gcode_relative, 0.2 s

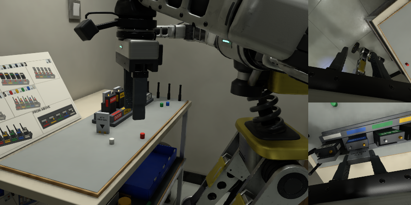R 425 -406 945, 0 0 -100, 33 95 0, 44. L 350 335 1039, 0 0 -100, 33 -94 0, 54. Base. Camera 312 781 1180, 0 -96 -28, -100 -2 4

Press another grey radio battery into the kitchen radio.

T1 G91 G1 X0.2 Y0.1 Z-4.5 A0.0 B0.0 C0.0 S34.2
